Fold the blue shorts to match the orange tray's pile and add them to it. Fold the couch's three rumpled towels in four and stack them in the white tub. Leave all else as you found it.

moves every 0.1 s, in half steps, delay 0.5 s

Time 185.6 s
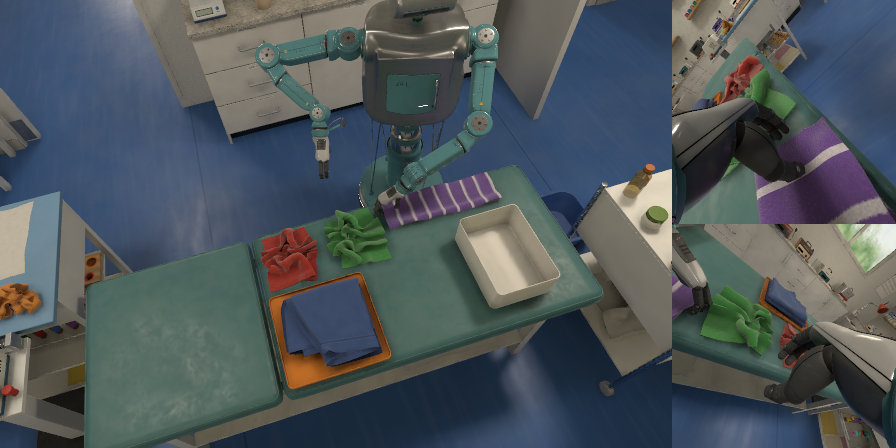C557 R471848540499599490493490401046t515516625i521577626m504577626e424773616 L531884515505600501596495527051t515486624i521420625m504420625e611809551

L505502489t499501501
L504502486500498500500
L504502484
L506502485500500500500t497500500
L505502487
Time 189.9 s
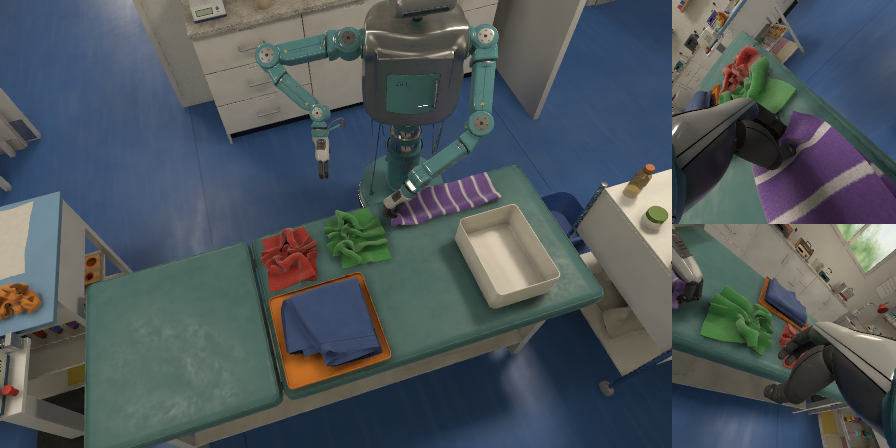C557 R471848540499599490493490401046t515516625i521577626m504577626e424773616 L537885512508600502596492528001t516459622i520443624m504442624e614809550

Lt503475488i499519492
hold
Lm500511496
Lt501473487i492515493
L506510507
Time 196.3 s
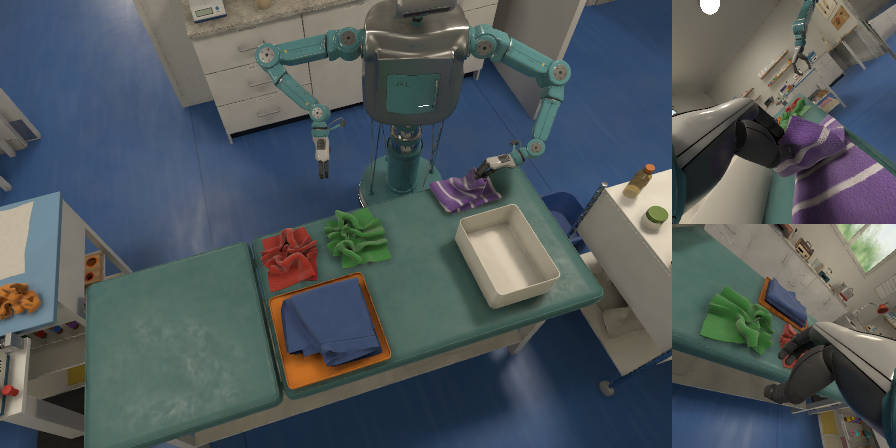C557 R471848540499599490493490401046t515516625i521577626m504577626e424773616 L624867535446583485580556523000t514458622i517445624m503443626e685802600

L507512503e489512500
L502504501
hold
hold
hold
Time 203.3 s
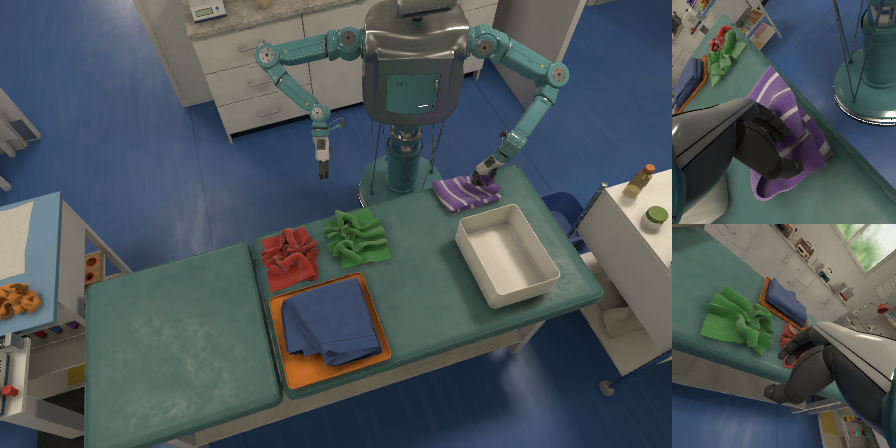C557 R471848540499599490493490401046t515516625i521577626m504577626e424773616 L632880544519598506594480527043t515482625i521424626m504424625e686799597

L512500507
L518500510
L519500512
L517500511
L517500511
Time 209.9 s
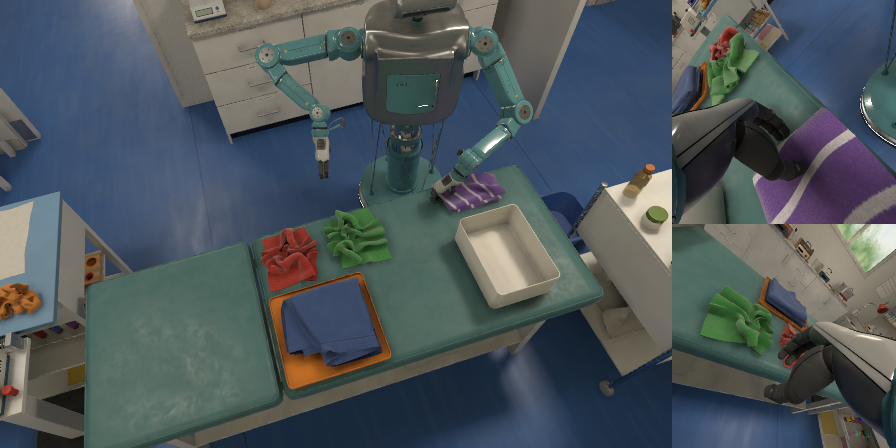C557 R471848540499599490493490401046t515516625i521577626m504577626e424773616 L589884528518598506594481527048t515485625i521422626m504422625e656823577

L502506501502500494500t501492498i500502500m500504500
L503504503502500494500t501491498i500503500
L503504503502500494500m500502500
L504506502502500494500t501487496i500507498m500504499
L504506502503500493500t501488497i500507498m500504499
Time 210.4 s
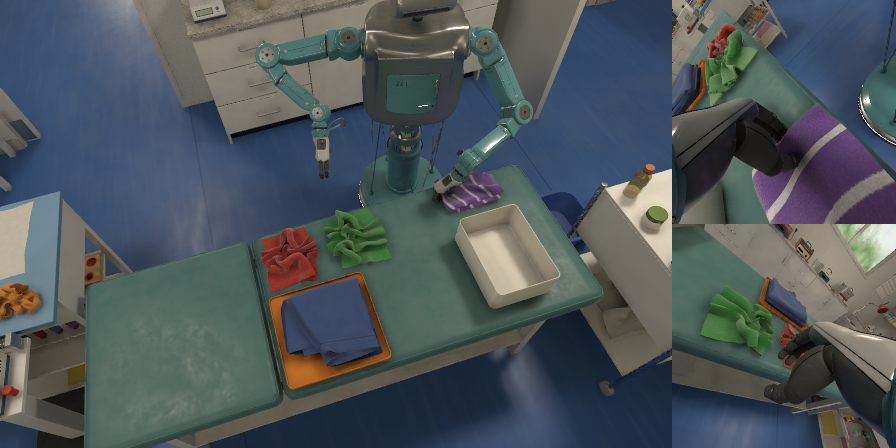C557 R471848540499599490493490401046t515516625i521577626m504577626e424773616 L590885529521598506594478527022t515471623i521437624m504431624e655823577

L506506502503500493500t502481493i500512496m500507498
L506504502503500493500t502481493i500512496
L507504503503500493500t503478491i499515495m500507498
L509506504503500493500t503478491i499515495m500507498
L509506504503500493500i499516494m500507498
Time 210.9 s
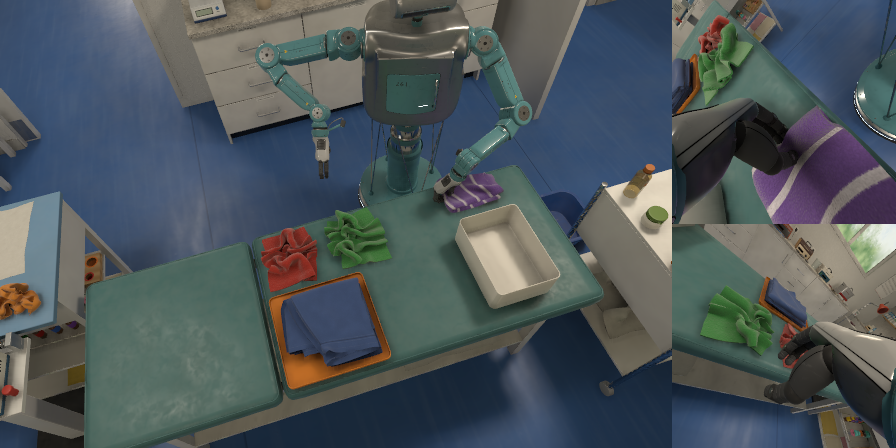C557 R471848540499599490493490401046t515516625i521577626m504577626e424773616 L591885529526596507592473527014t516466622i521438624m504435624e654822575

L511506505504500491500t503478490i499517494m500508498
L511506505502500490500t503477490m500508498
L511506505502500490500m500508498
L509506504503500493500t503476489i500518493m500508498
L510506502503500493500
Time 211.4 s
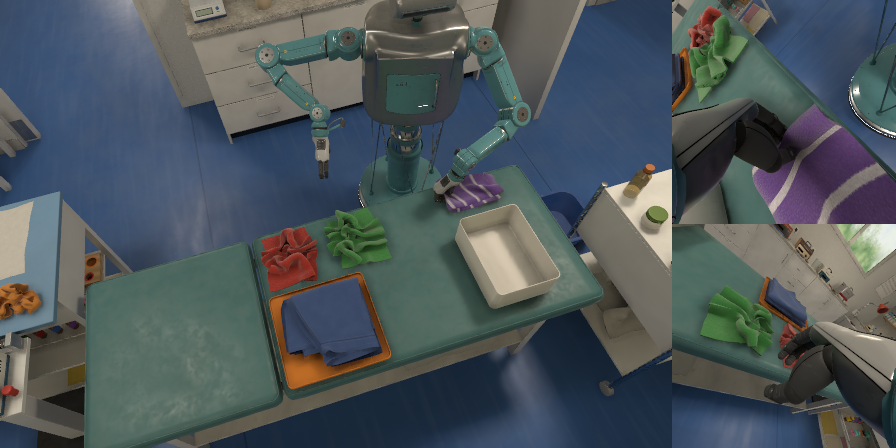C557 R471848540499599490493490401046t515516625i521577626m504577626e424773616 L591884529532594509591467526007t516462622i521440624m504439623e653822574

L510504502504500491500m501508498
L510504502504500491500t503475489
L509504504i498518493
Lm500508497
Lt503474488m500509497
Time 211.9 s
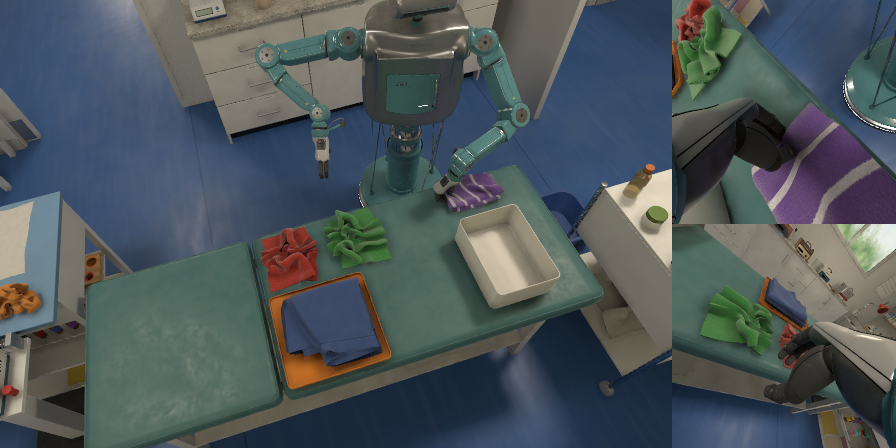C557 R471848540499599490493490401046t515516625i521577626m504577626e424773616 L593884530538592510588461526005t516462622i521441624m504441623e651822573

L506506500i500519492
Lm500509497
L506506500t503473488
hold
Lm500509496
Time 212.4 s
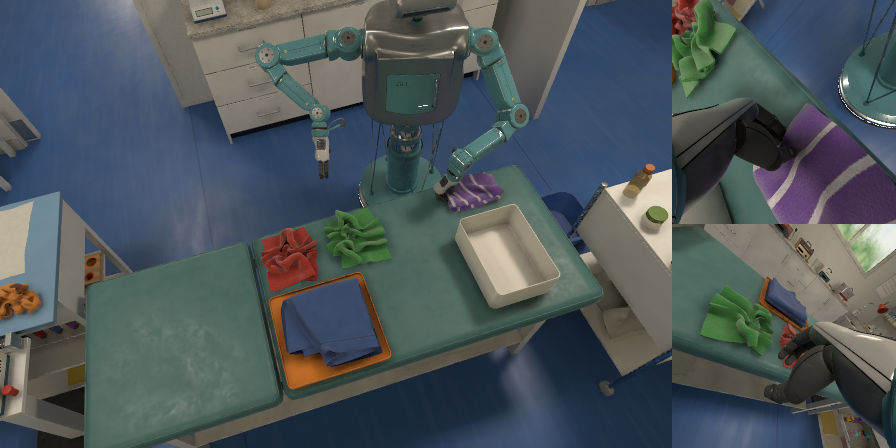C557 R471848540499599490493490401046t515516625i521577626m504577626e424773616 L594884530541590512587457525005t515462623i520442624m505442624e651822572

Lt503472487i499520491m500510496
L506504500
L508496501
L507484503i492517493m501510496
L509470504499500502500
L509456504498500506500t501471486i493518492
L510450502500500506500i498520491m501510496
L512450503500498506500t504471486
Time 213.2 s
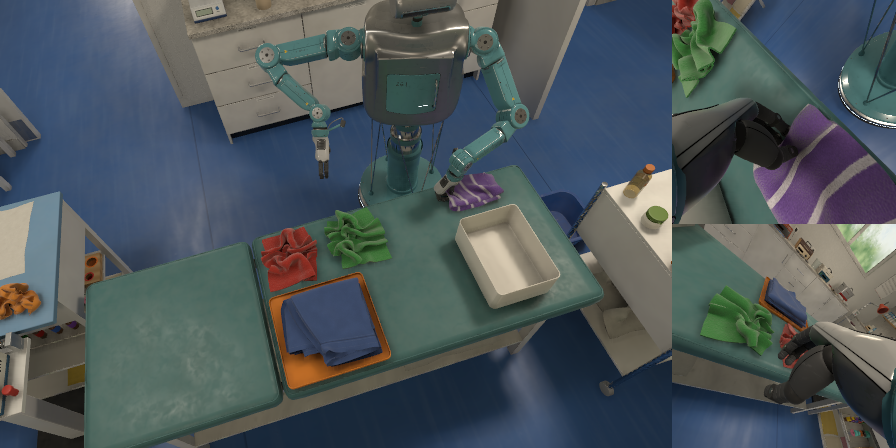C557 R471848540499599490493490401046t515516625i521577626m504577626e424773616 L594884530542590512587457525004t519462623i528445624m504442624e651821572

L514452504500498506500t503470486
L514454504498500506500m500511495
L514458504i493517492
L512464503500500504500
L509474504m500512495
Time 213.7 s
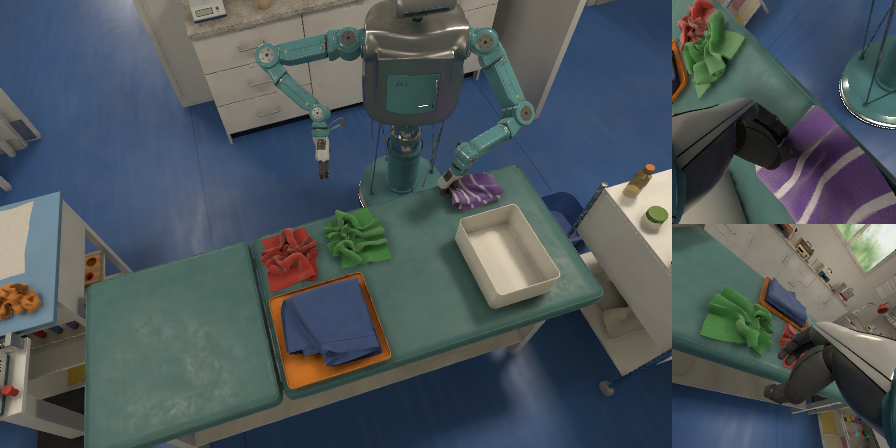C557 R471848540499599490493490401046t515516625i521577626m504577626e424773616 L596874531539592511588460526004t517462623i525445625m504442625e657818572

L507482503i493518492
L504490502500500500500
Lt502469485
Lm501512494
Lt502468485
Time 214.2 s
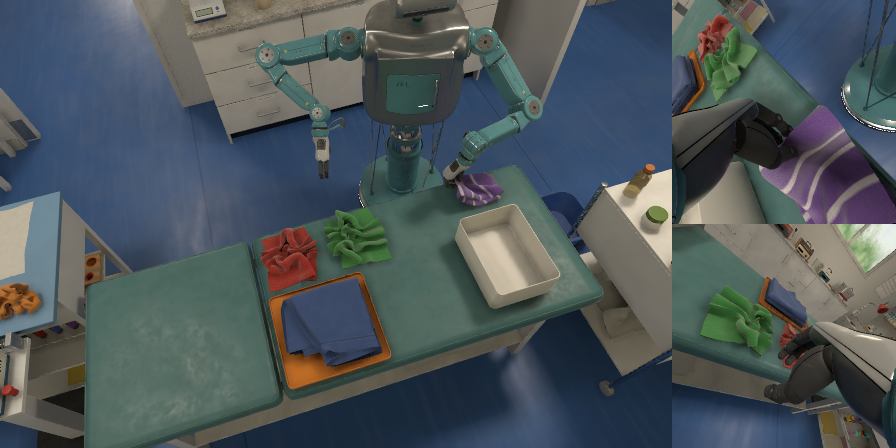C557 R471848540499599490493490401046t515516625i521577626m504577626e424773616 L600863531534593510590465527004t517462624i527445625m504442625e662814573

hold
L498500504500504500500
L498500510500508500500i492518491
L498502521499512502500
L498504530499518502500
L497506533500522500500
L497508533502522501500
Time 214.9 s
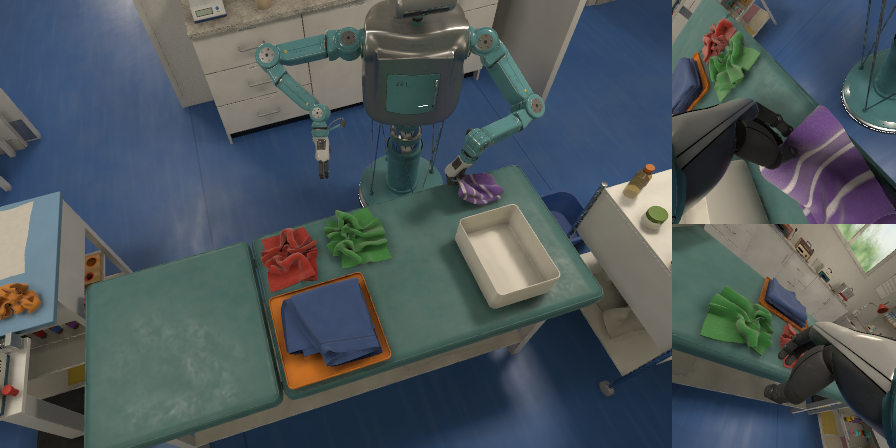C557 R471848540499599490493490401046t515516625i521577626m504577626e424773616 L600861532534594510590465526003t517463624i527446625m503443626e663814573

L497510533501522503500
L497512533499520502500
L495516533500520500500
L495522533501520498500
L493526532502520501500
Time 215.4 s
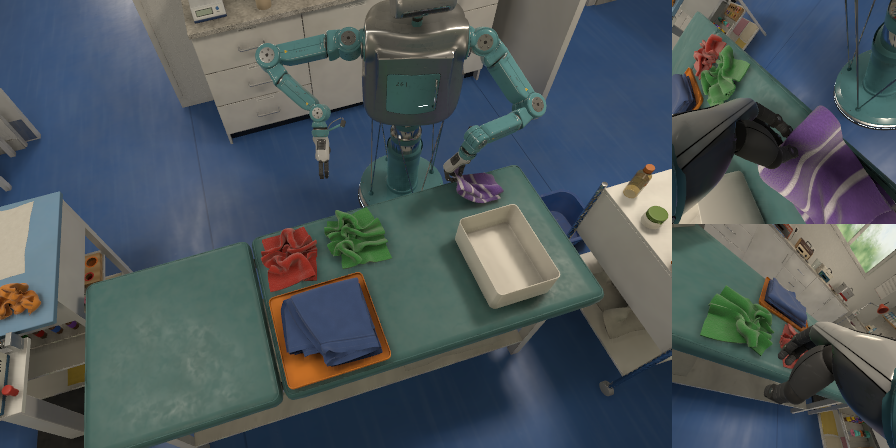C557 R471848540499599490493490401046t515516625i521577626m504577626e424773616 L600862537534594505593465515003t517463624i527445625m503443626e665814575

L494528530502520501500
L494530524500518500500
L493532517500514500500
L493534512500508500500
L492534508
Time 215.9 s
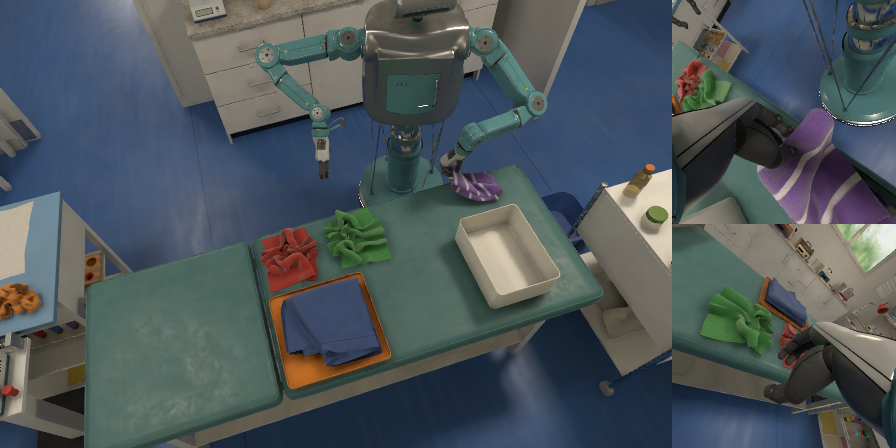C557 R471848540499599490493490401046t515516625i521577626m504577626e424773616 L599867547534594498594466495003t518463624i527445625m503443626e666815579

L493534506
L494532504
L495526502
L496518500
L497512501
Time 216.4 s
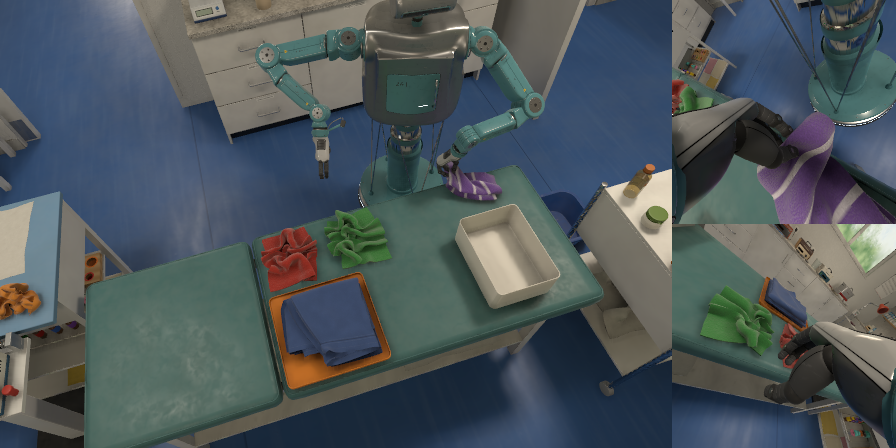C557 R471848540499599490493490401046t515516625i521577626m504577626e424773616 L597875551534594494593466484003t518463624i527445625m503443626e665818581

hold
L500504500
L500502500i493519491
hold
hold
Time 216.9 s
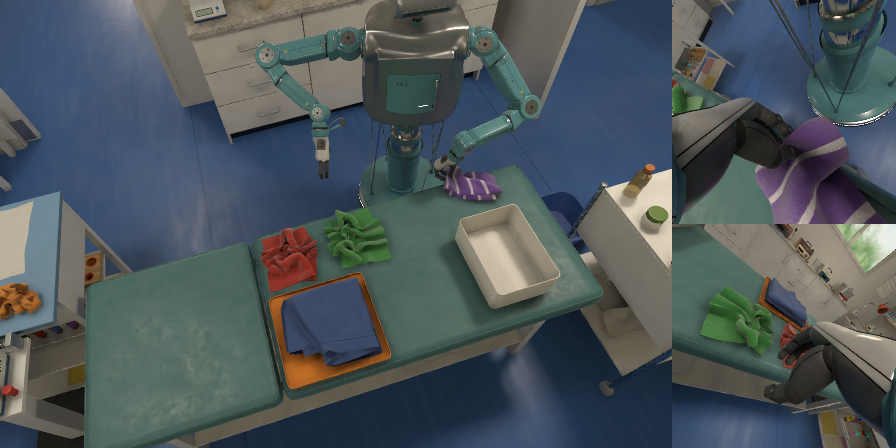C557 R471848540499599490493490401046t515516625i521577626m504577626e424773616 L595882552534594494593466484003t518463624i527445625m503443626e663820582

Li497521490
hold
L499498502t503475489i498517493m502508496
L498496504t500487496i497508497m502504498
L494496504t499504500i498495500m501495500
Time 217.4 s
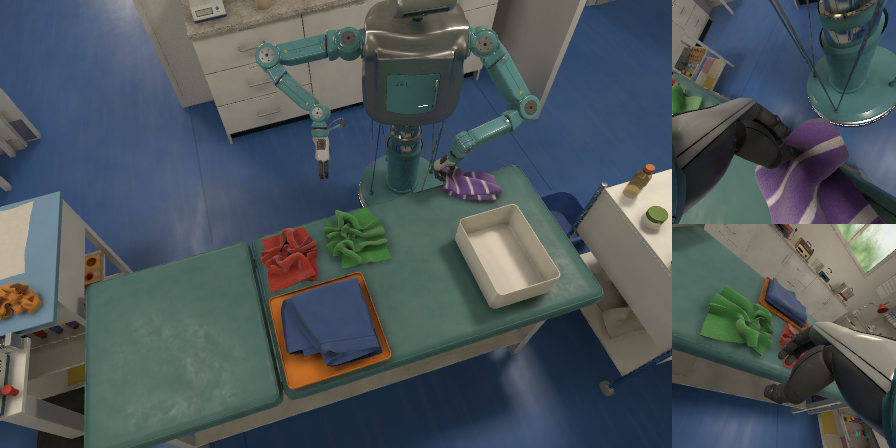C557 R471848540499599490493490401046t515516625i521577626m504577626e424773616 L595882552534594494593466484003t516462624i521444625m503444625e663820582

L490496504t499502501i499497500m500499500
L486494503t500506500i499494499m500495499
L484492502t500502500i500498499m500499499
L483488504t500507499i500493499m500493499
L481482503499500497500t500504499i500498500m500498500
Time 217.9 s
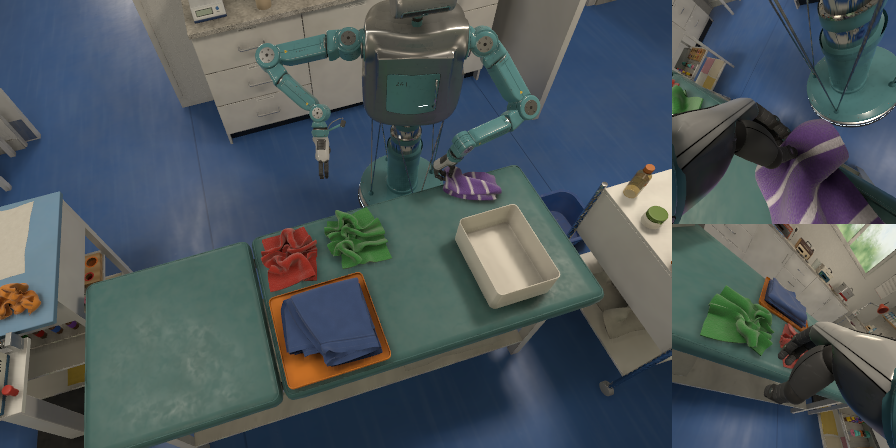C557 R471848540499599490493490401046t515516625i521577626m504577626e424773616 L595882553534594494593466484005t516463624i522444626m504443626e663820582

L479474504t501509499i500495500m500494500
L477468503500502496500t500503500i500498500m500498500
L475462503499500493500t500506500i500493500m500493500
L470458505498500490500t500501500i500497500m500497500
L467458506498500488500t500506500i500492500m500492500
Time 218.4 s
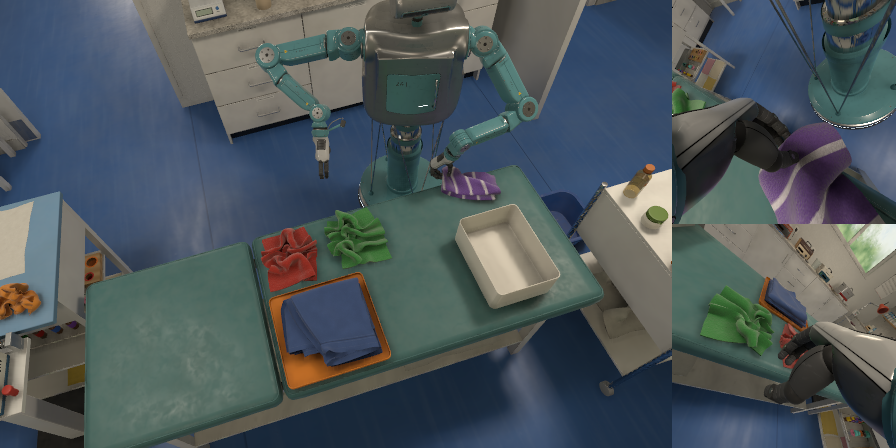C557 R471848540499599490493490401046t515516625i521577626m504577626e424773616 L591879554534594494593466484021t515471624i521435625m504435625e660821580

L465462505498500488500t500502500i500498500m500498500
L470472505498500488500t500507500i500493500m500493500
L474482504498500488500t500511500i500490500m500490500
L483490504t500515500i500485500m500485500
hold
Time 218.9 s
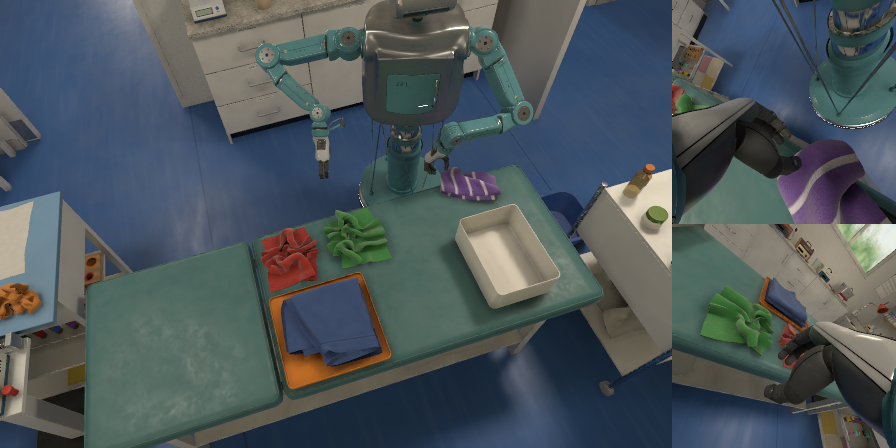C557 R471848540499599490493490401046t515516625i521577626m504577626e424773616 L585871554539592493591461484033t515477624i521429625m504429625e655822576

Li500494500
hold
hold
R512506507496494498500t501497500i500503500m500503500 L509496495499496502500
R528512516492486499500t501492500i500509500m500509500 L518488492501494503500
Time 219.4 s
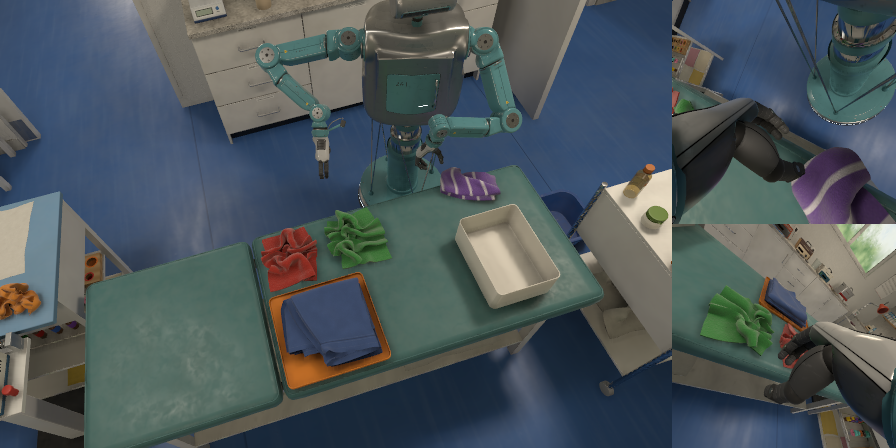C557 R471848540499599490493490401046t515516625i521577626m504577626e424773616 L578864556547588491587452485057t515489624i521417625m504417625e644823569

R546518526486478496500t500488500i500513500m500513500 L532482490502490505500
R559524529483472495500t500490500 L540476487501488509500
R567528532481470494500 L549476486499486508500
R569528531481470494500 L551476487499486508500
R571526532481470494500 L554478490501486509500
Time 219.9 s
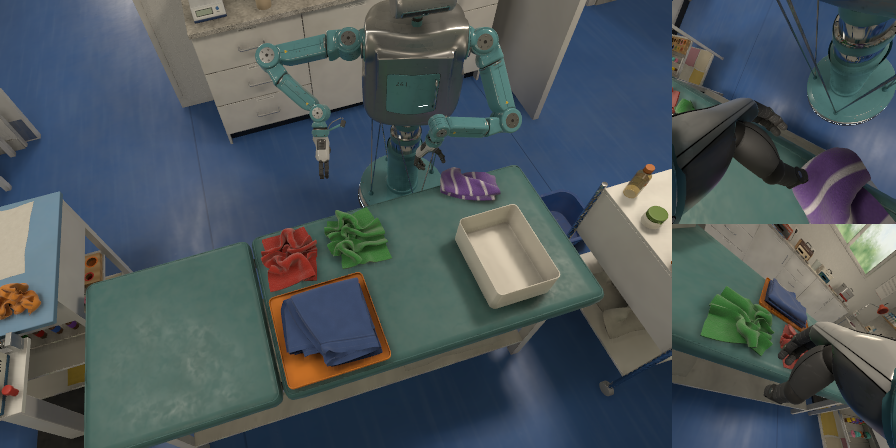C557 R473849541500599488496488401049t515515625i521578626m504579626e424774616 L580863555546588492587453487070t515495624i521411625m504411625e646823570

R572528530481468494500 L558478492501484509500
R575528529481468494500 L561480493501484509500
R575528527482468492500 L563480494501486509500
R578528526482470492500e519550471 L564482497501486507500
R581528525481470494500 L567484500501486507500
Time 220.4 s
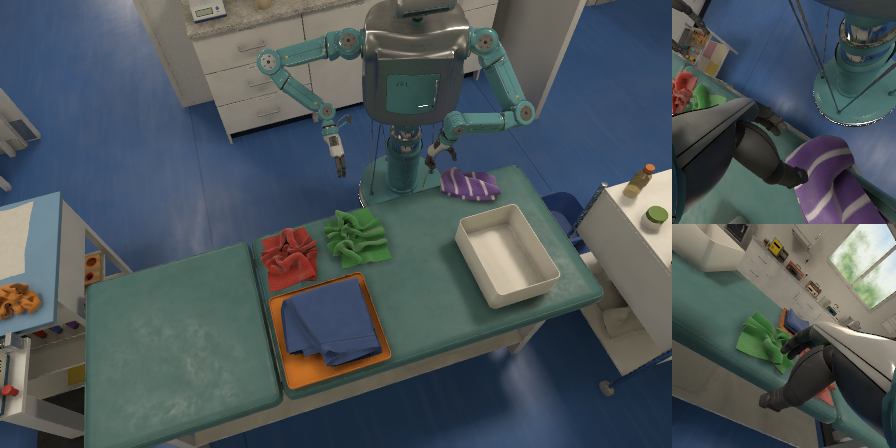C557 R489855548509596473519472406072t515504625i521590626m504590626e425780614 L591857552540591497591460497070t515495624i521411625m504411625e660817575

R581528523482468492500 L568486503499484508500
R581530523482468490500 L572488504498480510500
R582530521486468488500 L576488506497476512500
R583530520488468486500e538552466 L579488507495472511500
R586530518491468485500e543550459 L583490509495470511500
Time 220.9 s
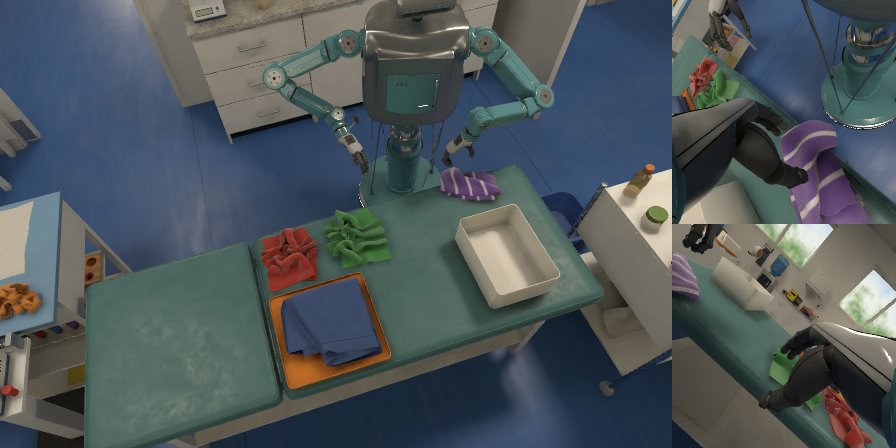C557 R510862555524589462542455421072t515503625i521590626m504591626e429793608 L607852551533594503594467509070t515495624i521411625m504411625e677807585

R590530518491468485500e550550458 L585490510495470511500
R593530517491468485500e557550457 L589490511495470511500
R593530515488468486500e566548452 L594488513493470512500
R595532516488466486500 L601490512493470512500
R596530514491468485500 L604490511494470510500
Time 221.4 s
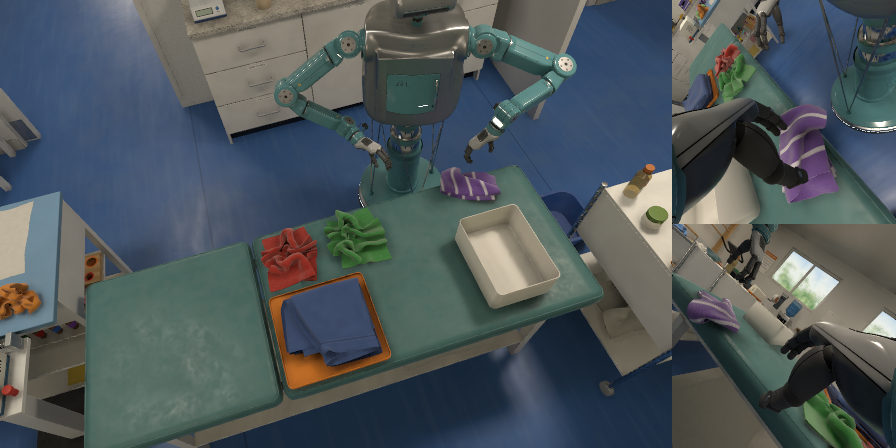C557 R530869560542581459555441441072t515503625i521590626m504591626e437805602 L624849552524597506593476527070t515495624i521411625m504411625e691786598

R589526511492472488500 L594494513494472508500
R576522510493476491500 L578496515494478508500
R556518506495482491500 L559498514497484507500
R542514504498486495500 L542500509498488504500
R523508503 L522500505
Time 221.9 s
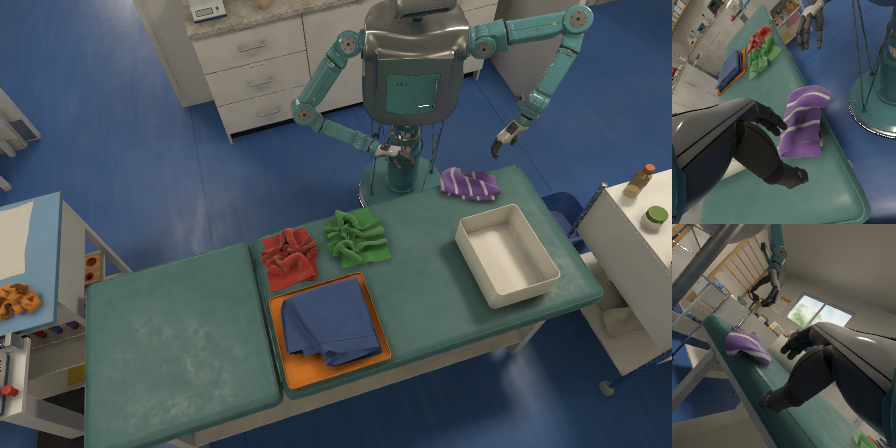C557 R558878565565569468561428467072t515503625i521590626m504591626e457820587 L651846556511599506583488555070t515495624i521411625m504411625e692744609

L507500503
R498500499500500500500 L502500501500500500500
L500500500
R500500500
R498494499501502503500t500505500i500496500m500495500
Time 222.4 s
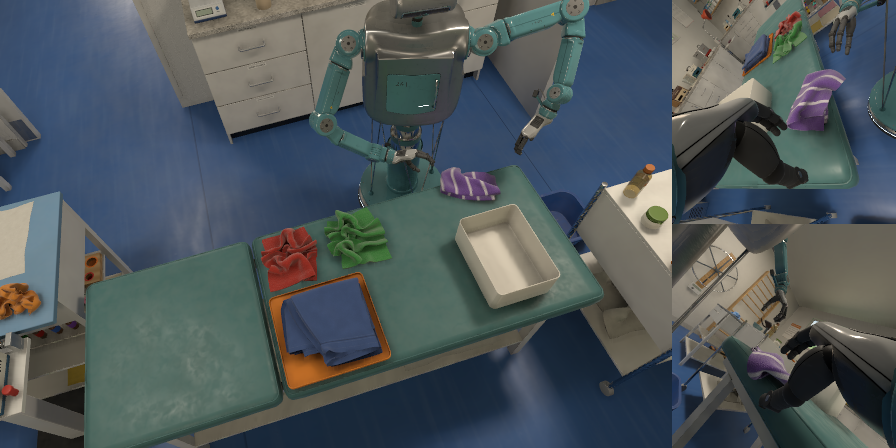C557 R575883568575562478559422482072t515503625i521590626m504591626e472824580 L667846558504600503573495568070t515495624i521411625m504411625e692746621

R496480498501502507500t500511500i500491500m500489500
R493466497504502517500t500511500i500490500m500488500
R492454494506504522500t500510500i500490500m500495500
R490454492507504525500t500503500i500496500m500495500
R493460491507502520500t500502500i500496500
